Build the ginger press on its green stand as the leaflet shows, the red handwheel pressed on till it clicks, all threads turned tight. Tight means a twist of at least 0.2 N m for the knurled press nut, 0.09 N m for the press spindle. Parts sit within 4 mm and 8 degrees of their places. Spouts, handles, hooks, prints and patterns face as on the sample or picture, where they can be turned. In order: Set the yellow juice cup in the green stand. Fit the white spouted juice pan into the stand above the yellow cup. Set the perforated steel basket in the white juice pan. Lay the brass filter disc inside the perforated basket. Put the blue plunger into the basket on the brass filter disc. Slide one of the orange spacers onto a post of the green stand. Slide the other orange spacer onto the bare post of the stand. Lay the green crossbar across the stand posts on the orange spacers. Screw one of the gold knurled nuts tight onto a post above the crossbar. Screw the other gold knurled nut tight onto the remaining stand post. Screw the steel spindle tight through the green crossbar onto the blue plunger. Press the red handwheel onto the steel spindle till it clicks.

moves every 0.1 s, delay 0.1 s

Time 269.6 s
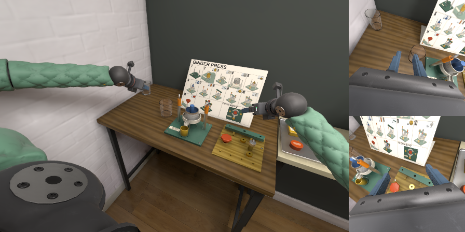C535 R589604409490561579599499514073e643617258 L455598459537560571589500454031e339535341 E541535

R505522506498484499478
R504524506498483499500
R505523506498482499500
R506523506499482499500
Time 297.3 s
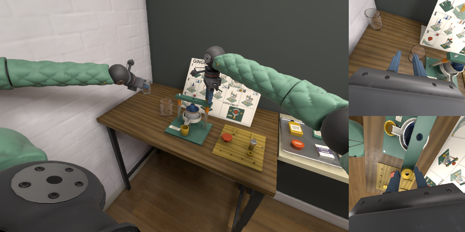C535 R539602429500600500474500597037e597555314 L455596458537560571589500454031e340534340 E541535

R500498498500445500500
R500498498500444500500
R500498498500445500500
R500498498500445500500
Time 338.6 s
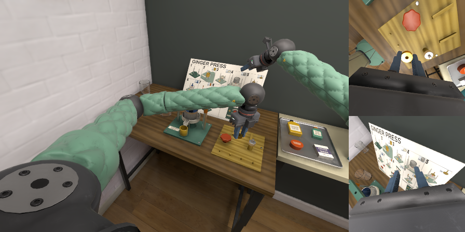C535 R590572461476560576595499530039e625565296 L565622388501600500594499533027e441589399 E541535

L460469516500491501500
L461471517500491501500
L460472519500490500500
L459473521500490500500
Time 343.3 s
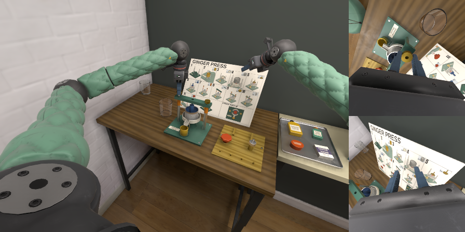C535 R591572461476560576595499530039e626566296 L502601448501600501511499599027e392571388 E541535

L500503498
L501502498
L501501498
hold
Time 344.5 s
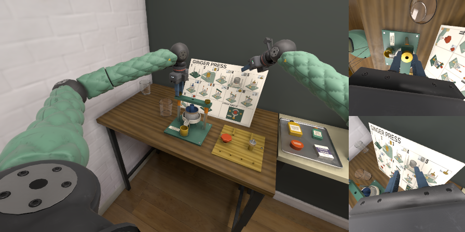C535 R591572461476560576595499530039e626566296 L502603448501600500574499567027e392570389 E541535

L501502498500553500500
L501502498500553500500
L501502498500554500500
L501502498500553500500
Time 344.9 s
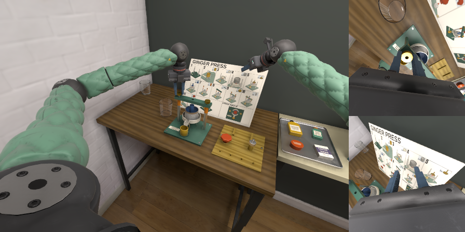C535 R591572461476560576595499530039e626566296 L502603448501600499600499495027e392570389 E541535

L501502498500553500500
L501502498500554500500e506500503
L501502498500554500500
L501502498500554499500
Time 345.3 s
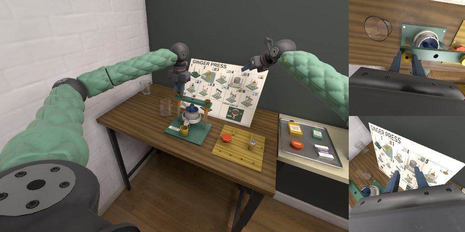C535 R591572461476560576595499530039e626566296 L502602448500600499567499426027e392569389 E541535

L501502498500554499500
L501502498500554500500
L501502498500553500500
L501502498500554500500
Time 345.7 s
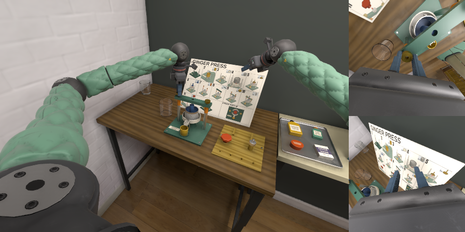C535 R591572461476560576595499530039e626566296 L502602448500600499494499400027e392569389 E541535

L501502498500553500500
L501502498500553500500e506499503
L501502498500554500500
L501502498500554500500
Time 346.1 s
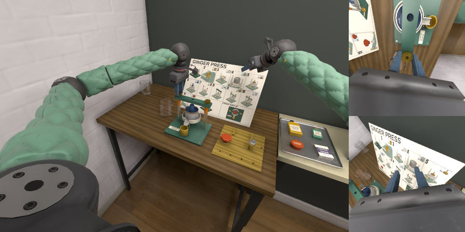C535 R591572461476560576595499530039e626566296 L502603449499600500425499434027e392568389 E541535

L501502498500554500500
L501501498500553500500
L501501498500552500500
L501501498500554500500
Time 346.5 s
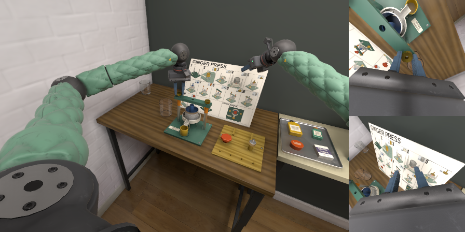C535 R591572461476560576595499530039e626566296 L502603449499600501400499507027e392568389 E541535

L501502498500554500500
L501502498500552500500
L501501498500544500500
L501501498500533500500
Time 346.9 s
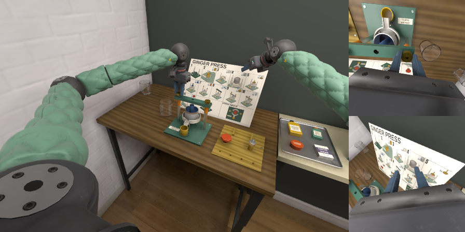C535 R591572461476560576595499530039e626566296 L502603449500600501431499572027e392568389 E541535

L501501498500518500500
hold
hold
L500498498
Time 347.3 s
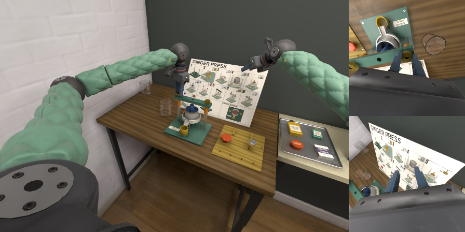C535 R591572461476560576595499530039e626566296 L502603448500600501443499582027e392568389 E541535

hold
hold
hold
L500500498500499500510
L501501498500495500509
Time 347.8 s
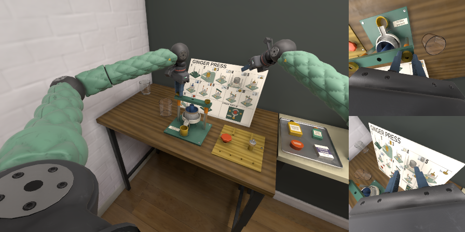C535 R591572461476560576595499530039e626566296 L502603448500600501442499582027e391567389 E541535

L501501498500485500500
L500501498500474500500
L500499498500460500500
L500498498500450500500
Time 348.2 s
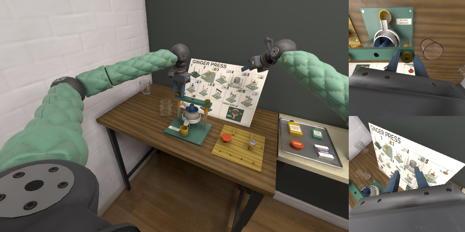C535 R591572461476560576595499530039e626566296 L502604448500600501416499554036e392568388 E541535

L500497498500445500500
L500497498500444500500
L500498498500444500500
L500498499500444500500e507503503
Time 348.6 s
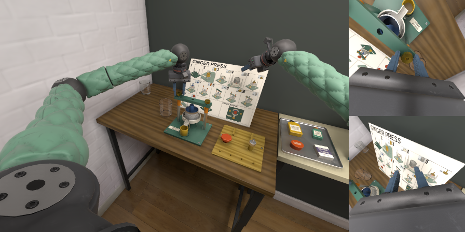C535 R591572461476560576595499530039e626566296 L502604448499600500403499476036e392569389 E541535

L500499499500444500500
L500498498500444500500
L500498498500445500500
L500498498500445500500
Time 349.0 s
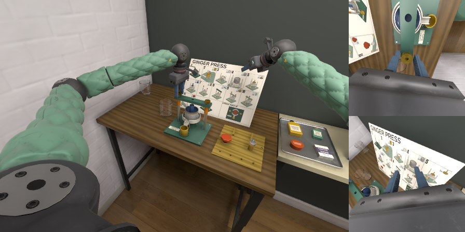C535 R591572461476560576595499530039e626566296 L502604448500600499452499412036e392570389 E541535

L500498498500444500500
L500498498501445500500
L500498499501445500500e507503503
L500498499500443500500
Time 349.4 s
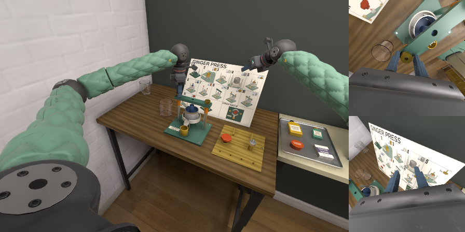C535 R591572461476560576595499530039e626566296 L502604448500600499533499406036e392570388 E541535

L500497498500445500500
L501498498500445500500
L501498498500444500500
L500498499500444500500
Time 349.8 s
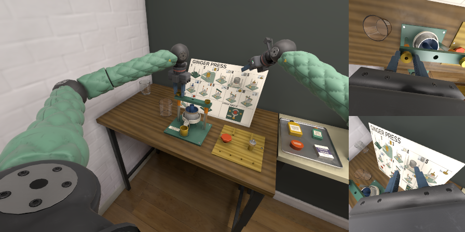C535 R591572461476560576595499530039e626566296 L502604448501600499592499461036e392571388 E541535

L500498499500445500500e507504503
L500498498500445500500
L500498498500446500500
L500498498500444500500
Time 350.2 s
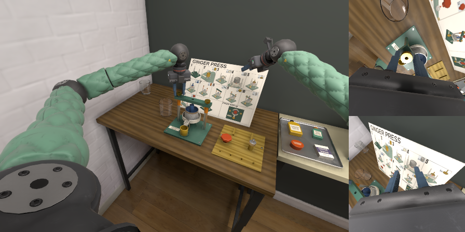C535 R591572461476560576595499530039e626565296 L502603448501600500591499542036e392572388 E541535

L500498498500445500500
L500498498500445500500
L500498499500445500500e509502504
L500498499500447500500
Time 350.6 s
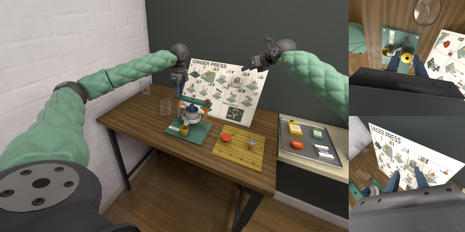C535 R591572461476560576595499530039e626566296 L502604448501600501531499595036e392572388 E541535

L500497498500455500500
L500498498500466500500
L500498498500482500500
hold
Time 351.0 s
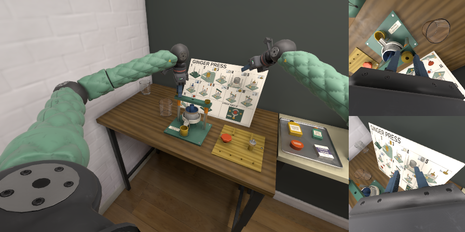C535 R591572461476560576595499530039e626566296 L502604448500600501481499598036e392573388 E541535

L500498498500499500500
hold
hold
L500498499500502500485
L500498499500506500500
